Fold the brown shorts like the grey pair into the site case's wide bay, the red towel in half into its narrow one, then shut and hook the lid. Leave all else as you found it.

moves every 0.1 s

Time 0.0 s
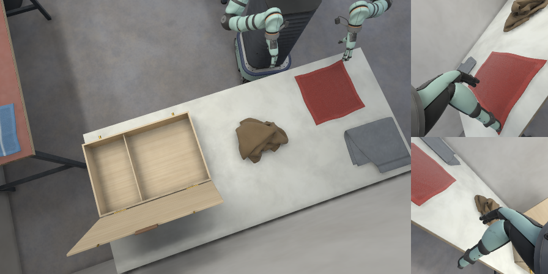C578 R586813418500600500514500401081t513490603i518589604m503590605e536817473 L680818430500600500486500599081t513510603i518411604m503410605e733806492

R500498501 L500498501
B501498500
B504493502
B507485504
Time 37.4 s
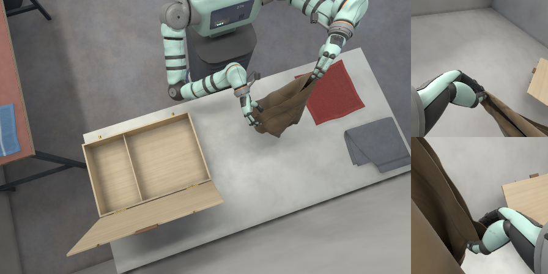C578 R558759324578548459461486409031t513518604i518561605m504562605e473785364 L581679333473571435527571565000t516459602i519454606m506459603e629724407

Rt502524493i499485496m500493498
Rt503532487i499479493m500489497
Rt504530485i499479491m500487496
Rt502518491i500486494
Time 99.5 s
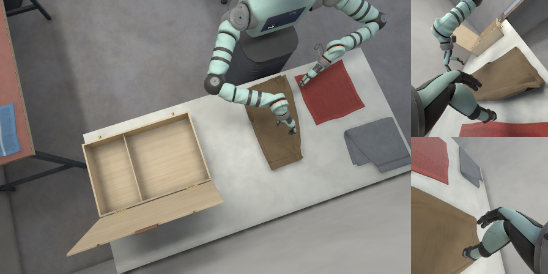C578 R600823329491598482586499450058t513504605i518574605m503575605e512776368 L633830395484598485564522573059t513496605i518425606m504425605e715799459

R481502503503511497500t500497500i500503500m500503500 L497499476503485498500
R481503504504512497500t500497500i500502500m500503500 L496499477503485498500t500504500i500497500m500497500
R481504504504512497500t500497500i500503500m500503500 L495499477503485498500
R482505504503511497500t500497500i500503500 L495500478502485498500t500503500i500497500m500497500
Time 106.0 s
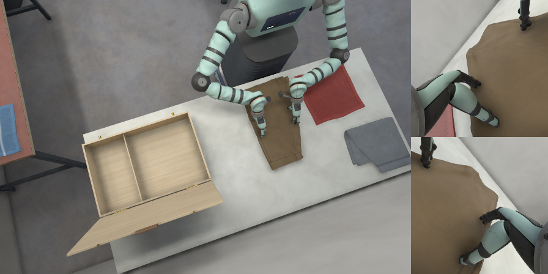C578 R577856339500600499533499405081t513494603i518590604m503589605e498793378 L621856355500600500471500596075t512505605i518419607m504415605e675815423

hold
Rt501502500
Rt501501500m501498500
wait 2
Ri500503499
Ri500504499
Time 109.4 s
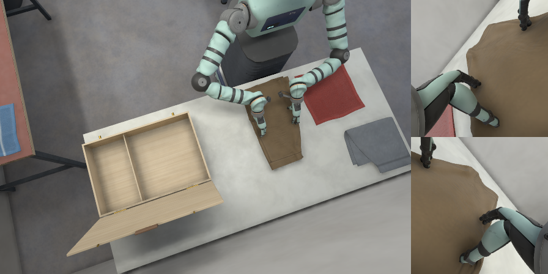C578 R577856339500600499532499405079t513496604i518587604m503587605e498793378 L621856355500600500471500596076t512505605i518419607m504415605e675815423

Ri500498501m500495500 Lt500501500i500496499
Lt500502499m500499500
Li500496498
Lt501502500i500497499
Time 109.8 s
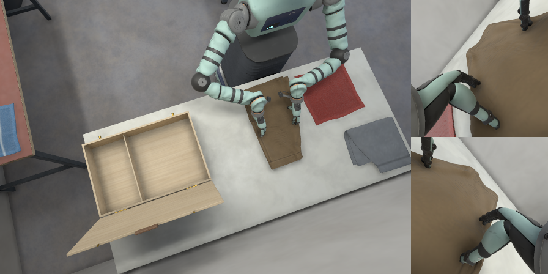C578 R577856339500600499533499405078t513496603i518586605m503586605e498793378 L621856355500600500471500596079t512507604i517416606m504414605e675815423

Li500497499
Rm500498501 Li500496499
hold
Ri500499500 Li501496499
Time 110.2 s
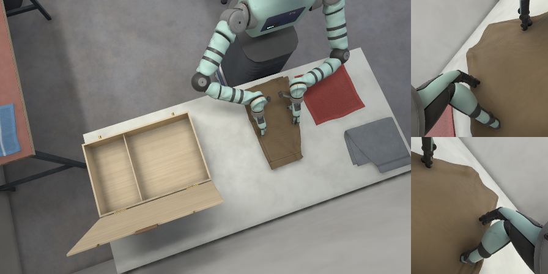C578 R577856339500600499533499405078t513496604i518586605m503586605e498793378 L621856355500600500471500596081t513508604i518414605m504414605e675815423

hold
Li500498499m500500501
Li500499499
Li500500499
Li500499499
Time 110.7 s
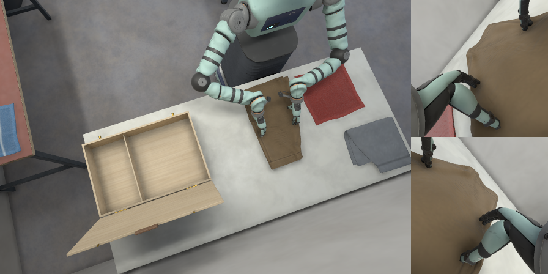C578 R577856339500600499533499405077t513496604i518586605m503586605e498793378 L621856355500600500471500596081t513508604i518415606m503414605e675815423

Li500498498m499500500
Rt501501500m500499500 Li500497498
Li500497498
Li500496497
Ri501500500
Li501496497
Li500499500
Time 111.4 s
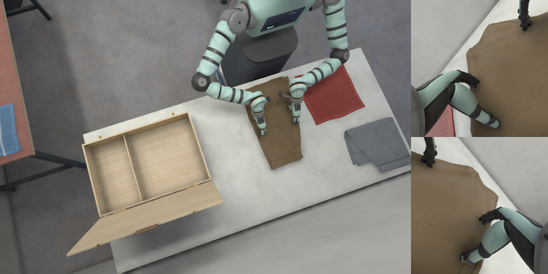C578 R577856339500600499533499405077t514497604i518586605m503586605e498793378 L621856355500600500472500596081t513508604i518412603m503414605e675815423

Li500502502
hold
Rt500501500i500499500
Lt501500500
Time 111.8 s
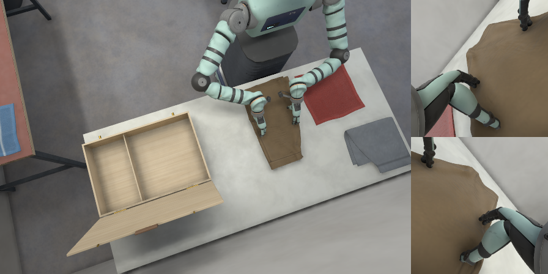C578 R577856339500600499533499405077t514497603i518586605m503586605e498793378 L621856355500600500472500596081t513508604i518413605m503414605e675815423

Ri499499500 Lt501499499
Ri499498500 Lm501500500
Rt500501501i499498501 Lt501499500
Ri500497501 Lt500499500
Ri500496501m501499500 Lt500497501
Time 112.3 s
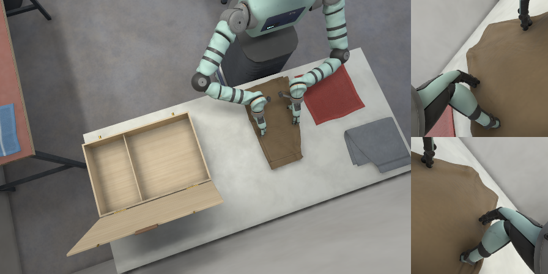C578 R577856339500600499533499405076t513497604i517585605m503586605e498793378 L621856355500600500471500596081t513507603i518413605m504414605e675815423

Rt500501500i500496501 Lt500496501i500501501
Lm500501501
Ri500497501 Lt501496501
Ri500496501
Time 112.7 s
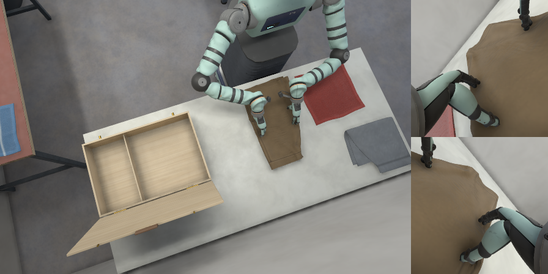C578 R577856339500600499532499405075t513497604i518583606m504586605e498793378 L621856355500600500471500596077t513504604i518415606m504414605e675815423

Lt500498500
Rm500500501 Lm499500500
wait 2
Ri500498501
Rm499500500 Li500499499
hold
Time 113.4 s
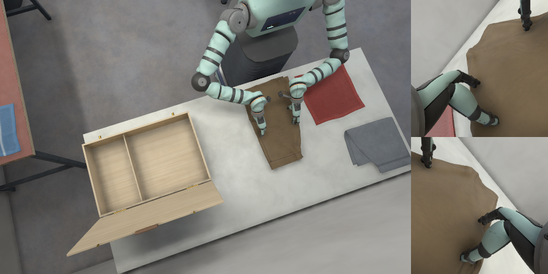C578 R577856339501600499532499405074t513497604i518581607m503586606e498793378 L621856355500600500471500596077t513504604i518415606m503414605e675815423

Ri500499500 Li500498499
Ri500501500
Ri500502499m500500499 Li500497498
Ri500503499 Li500497498m500501500
Ri500504499 Li501497498
Ri500505499 Li501497498
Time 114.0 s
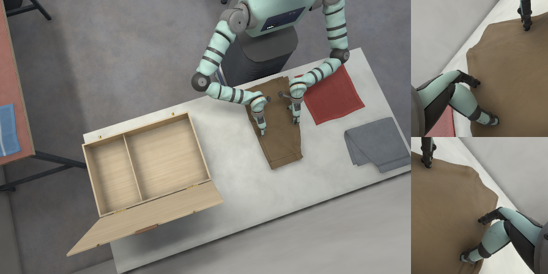C578 R577856339501600499533499405075t513497604i517582606m503586605e498793378 L621856355500600500472500596076t513504604i518415606m503414605e675815423

Ri501505499 Li501495497
Ri501504499 Li501494497
Rt499502501i501502499m500497501 Lt500498501i501495496m500503500
Ri500500499 Li500495495
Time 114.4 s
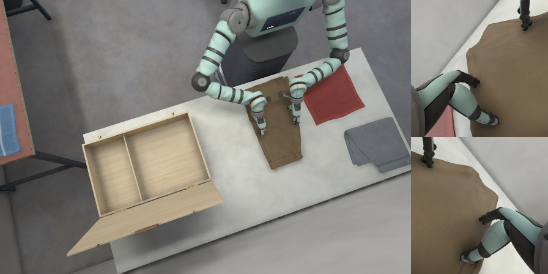C578 R577856339500600499533499405076t513497604i518586605m503586605e498793378 L621856355500600500471500596078t513504604i518412604m503414605e675815423

Rt499503502i500501500 Lt500496502i500496497
Rt500502501i500498500m500499500 Lt500498501i500506502
Rt500509501i500494502m500497501 Lt500491501i499513504m500504501
Rt500520500i499486503m500493501 Lt500485501i499517504m500506501
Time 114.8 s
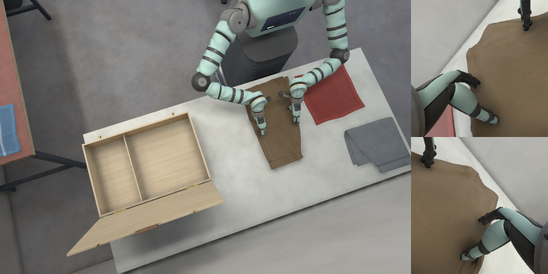C578 R577856339500600499532499405070t513501606i518582606m503585605e498793378 L621856355500600500471500596071t513501605i518419605m503416605e675815423

Rt501535496i499478501m500487500 Lt500478500i499517502m500509501
Rt502540492i499474500m500486500 Lt500483500i500511501m500507501
Rt502529491i500478496m500486498 Lt500490499m500504500
Rt501514494i500483494m500487498 Lt500496498i500504499m500503499
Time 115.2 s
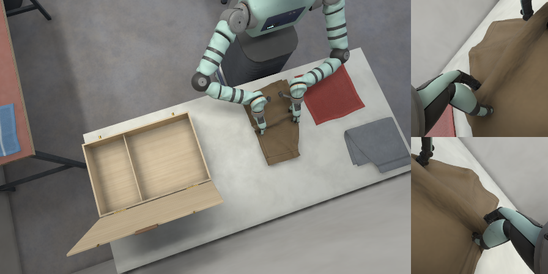C578 R577856339501600499533499405017t514536601i517561607m503570605e498793378 L621856355500600500471500596047t513486606i517430606m503422606e675815423

Rt500505498i500485494m500484498 Lt501494498i500509498m500510499
Rt500499502i500492498m500490500 Lt501497499i500507499m500508500
Rt499495503i500497500m500497501 Lt501500500i500503500m500505500
Rt499482504i501509501m500508501 Lt500508500i500494500m500498500
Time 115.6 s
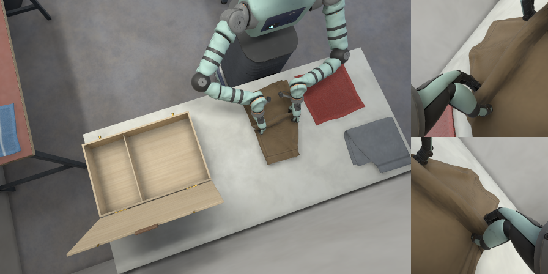C578 R577856339500600499532499405012t514532602i517556605m503559605e498793378 L621856355500600500471500596038t513484604i517436605m503430605e675815423

Rt499471503i501519501m500516501 Lt500513500i500488500m500494500
Rt499471501i501521500m500517500 Lt500514500i500488500m500494500
Rt500475499i500518499m500515500 Lt500512500i500489500m500495500
Rt500481498i500512499m501511500 Lt500509500i501492500m500497501
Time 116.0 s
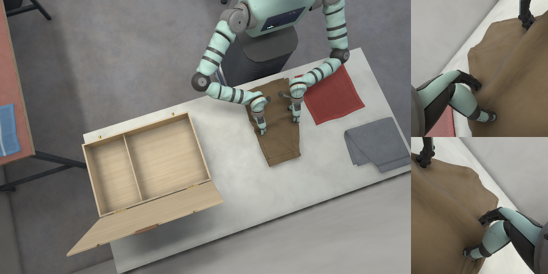C578 R577856339500600499532499405058t513505605i518576605m503575605e498793378 L621856355500600500471500596060t513497604i517425605m503423605e675815423

Rt500487498
Rt500495499i500501500m500503500 Lt500502500
Rt500505501i500496501m500499500 Lt500497500i500501500m500501500
Rt501525501i500485501m500492500 Lt501479500i499513501m500507500
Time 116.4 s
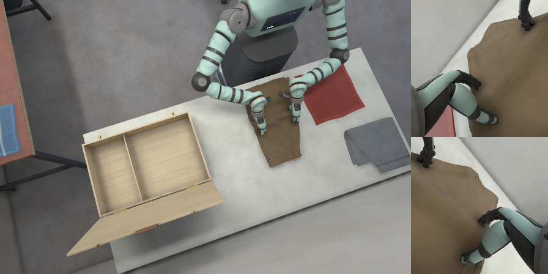C578 R577856339500600499532499405072t512496603i518581605m504580605e498793378 L621856355500600500471500596067t513501604i518421606m503422605e675815423

Rt502540497i499474500m500487500 Lt502462496i499524499m500513499
Rt503546490i499470496m500484498 Lt503456489i499530496m500516498
Rt504537486i499473493m500482497 Lt503464486i500528492m500517496
Rt502520491i500480493m500483497 Lt502481491i500520493m500517497
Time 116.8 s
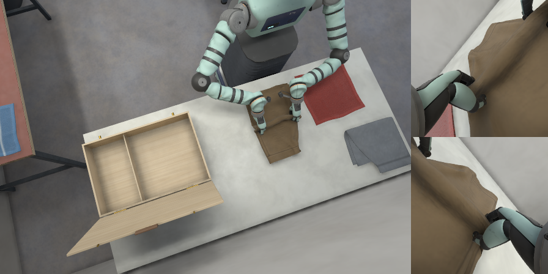C578 R577856339500600499532499405007t514538599i517555604m504560603e498793378 L621856355500600500471500596006t515462598i518445604m503441603e675815423

Rt501506498i500488496m500489499 Lt500494498i500512496m500511499
Rt500501500i500492498m500496500 L500500502t499499500i499508498m500504500
Rt499488504i500503501m500505502 Lt498512504i500497501m500494502
Rt499476505i501513502m500512502 Lt498524505i500487502m500486502
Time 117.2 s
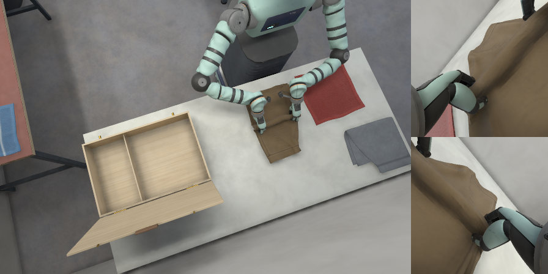C578 R577856339500600499533499405013t514531602i517555604m504558604e498793378 L621856355500600500471500596013t514469602i517445604m503442604e675815423

Rt499475504i501516502m500514502 Lt499526504i500484502m500486502
Rt499477502i501516501m500513501 Lt499523502i500484501m500487501
Rt500483499i501512499m500509500 Lt500517499i500488499m500491500
Rt500487499 Lt500512499i500492499
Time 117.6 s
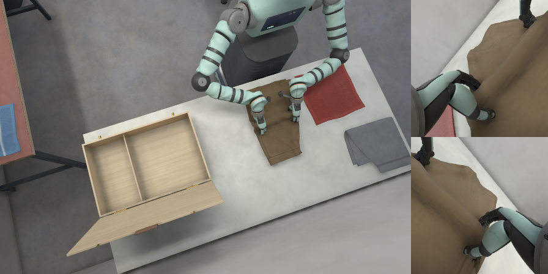C578 R577856339500600499533499405054t513506604i518572605m504572605e498793378 L621856355500600500471500596054t513495604i517428605m503428605e675815423

Rt500496499 Lt500503499i500496499
Rt500503500i500496500m500496500 Lt500496500i500504500m500504500
Rt500506500i500494500 Lt500494501i500506501
Rt500506501i500494501m500495501 Lt500494501m500505501
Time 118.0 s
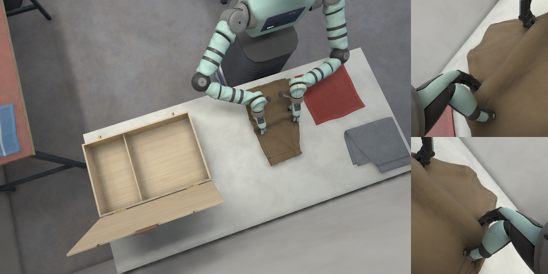C578 R577856339500600499533499405053t512505604i518571605m504571605e498793378 L621856355500600500471500596053t512494604i517429605m503429605e675815423

Ri500497500m500499500 Lt501489500i500507500m500503500
Rt501520498i499488499m500495499 Lt502474496i500516498m500507499
Rt503534492i499479496m500490498 Lt504460488i500526494m501513497
Rt503538488i499476494m500487497 Lt503468489m500513497
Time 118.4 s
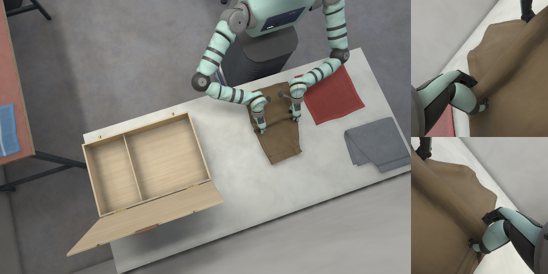C578 R577856339500600500533500405017t514529601i517555603m504562604e498793378 L621856355500600500471500596009t515466600i518447603m504441603e675815423

Rt502522493i500484496m500488498 Lt501486495i499512497m500510499
Rt500504500i500493499m500493500 Lt499500501i499506499m500505501
Rt500500501i500495500m500497501 Lt499503502i500504500m500502501
Rt499494502i500501501m500501501 Lt499507503i500499501m500498501
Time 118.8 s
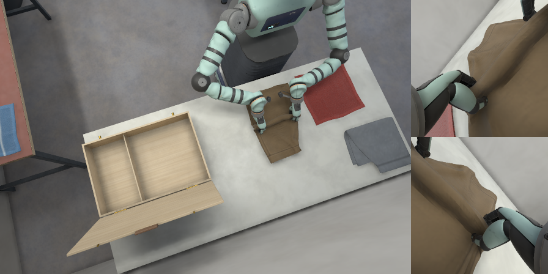C578 R577856339500600499533499405008t514533601i517552603m504556604e498793378 L621856355500600500471500596008t514467601i517448604m503445604e675815423

Rt499486503i500509501m500507501 Lt499514503i500491501m500492501
Rt499482503i500513502m500509502 Lt499517502i500487501m500490501
Rt499483502i500513501m500509501 Lt499516502i500488501m500491501
Rt499486501i500510501m500507501 Lt499514501i501490501m500493501
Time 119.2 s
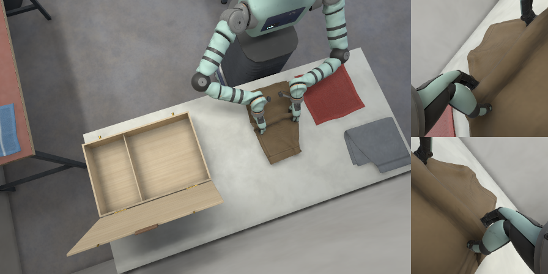C578 R577856339500600499533499405032t513518604i517562605m504563605e498793378 L621856355500600500471500596032t513482604i517438605m503436605e675815423

Rt499489500i501507500m500505500 Lt500510501
Rt500492500i501505500m499503501 Lt500508500i500495500
Rt500501500i500498500m500498500 Lt500499500i500501500m500502500
Rt501512499i500494500 Lt501489499i500505500
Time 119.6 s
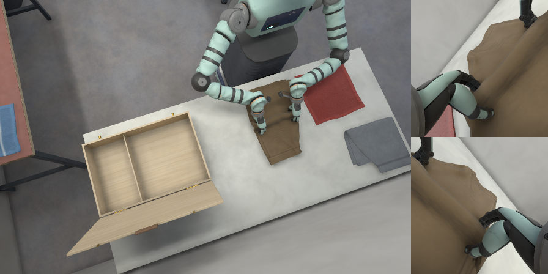C578 R577856339500600499533499405045t512510604i518567605m503567605e498793378 L621856355500600500471500596044t512490605i518434605m504433605e675815423

Rt502528495i499484498m500493499 Lt502474495i500514498m500507499
Rt504539487i499477494m500489497 Lt504463487i499522494m500511497
Rt504536484i499476492m500486497 Lt504463484i499524492m500514496
Rt502520491i500484494 Lt502480491i499515495m500510498
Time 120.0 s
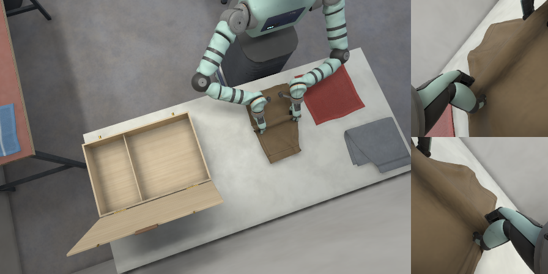C578 R577856339500600499533499405004t514537599i517553603m504555603e498793378 L621856355500600500471500596004t515463599i517447603m503445603e675815423

Rt501509497i500489497m500495500 Lt500492498i500510498m500504500
Rt501504500i500493499m500498501 Lt500497500i500508499m500502501
Rt500501500i500495499 Lt500498500i501507499
Rt500499501i501496499 Lt499500501i500504499
Ri501496500 Lt499498500i500505499
Rt500501500 Lm500502500
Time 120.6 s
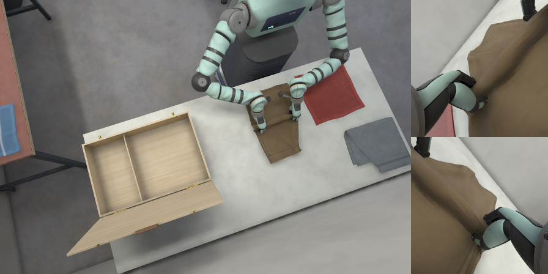C578 R577856339500600499533499405007t514533602i518552605m504554604e498793378 L621856355500600500471500596007t514467602i517448604m503446604e675815423

Rt500507498i500493498m500497500 Lt500491497i500508498m500504499
Rt502518492i499487495m500493498 Lt502482492i500514495m500507498
Rt503527485i499480490m500489496 Lt503473484i499521490m501511495
Rt504530482i499477489m500488495 Lt504471482i499523489m501512495
Rt504530481i500477488 Lt504471481
Rt505530481i500476488m501488495 Li498524488
Lt504470481m500512495
Ri500475488m501487495 Li499525488
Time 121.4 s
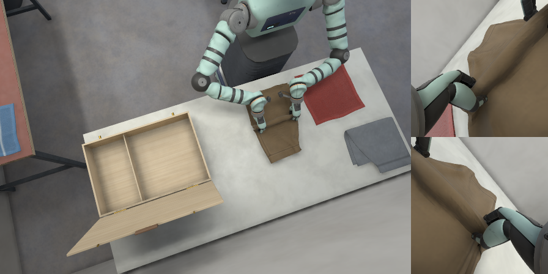C578 R577856339500600499533499405003t514536602i517551605m503552604e498793378 L621856355500600500471500596003t515464602i518449605m504449604e675815423

hold
Rt504531480
Rt505531480i500475487m501487494 Li498526487m500513494
Ri500474487 Lt504469480
Rm501486494
R500499501 L501499502
R500492501 L501493502
R500483501 L500484501
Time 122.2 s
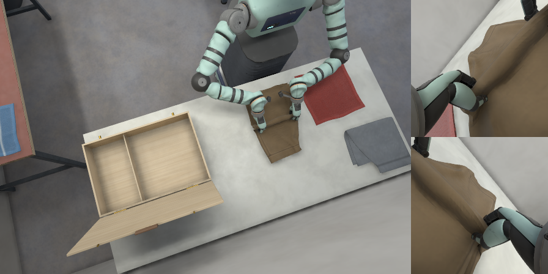C578 R577855339500600499533499405003t514535602i517551605m503551605e498793378 L621855355500600500472500596002t515464602i518449605m503450604e675815422

R500473501t505532479 L500473501i498526487
R500467502 L500466502
R501465502 L501465502t504468479e501487492
R501465501 L501465501499499500500i498527486m501512494e501486491
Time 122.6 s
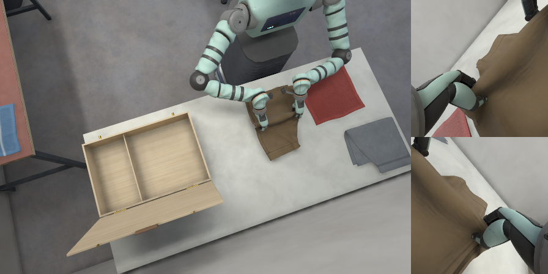C578 R577842339500600499533499405003t514535602i517551605m503551605e497785377 L621842355500600500472500596002t515464602i518449605m503450604e676811420

R501465501499500500500 L501465501498499499500
R500465502498500499500 L500465501498500499500m501513494
R500465502497501499500e497479499 L500465502497500499500i498527486
R500465502 L500465502497500499500
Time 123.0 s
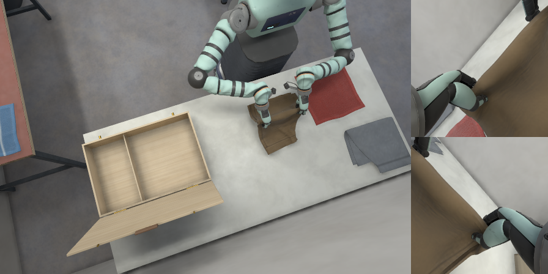C578 R577829339501600497532497405003t514535602i517551605m503551605e495777376 L621829355501600497471503596002t515464602i518449605m503450605e676805417

R500465502498500499500 L501465502498500499500t504467479
R500465502497500499500 L501465501498500499500
R500465502497500499500 L501465501497500499500
R500465502498500499500 L501464501497500499500t504467478
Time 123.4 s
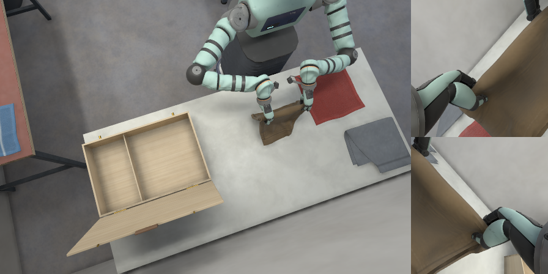C578 R577813340503600493532492406003t514536602i517551605m503551605e494769377 L621812355502600493471508595002t515464603i518449605m503450605e675798413

R500464502498500499500 L501465502497500499500i498528485m501513493
R500464502497500500500 L501465502
R500465503497500500500t505532479 L501465502498500499500
R500467503498500499500 L501467501497500499500e504470493
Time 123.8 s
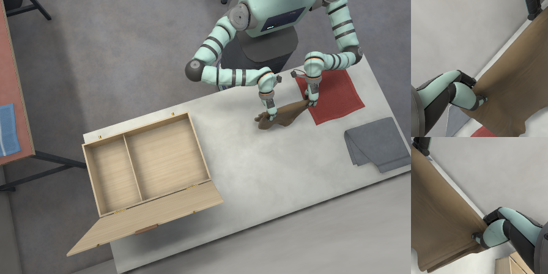C578 R577800340504599489532489406003t514536602i517551605m503551605e493761378 L621799355503599490471511595002t515464603i518449605m502451605e675788409

R500473502498500499500i499473486 L501473501e507470496
R500481501 L501481502499500500500e504480498
R501490501499500500500m501486493 L501490502
hold
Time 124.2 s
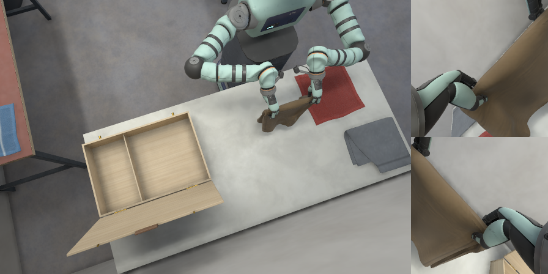C578 R576790340505599487532486406003t514536602i518551605m502551605e493757379 L622789355504599487472514595002t515464603i518449605m502451605e677779408

hold
R500498502
Rt505533479
hold
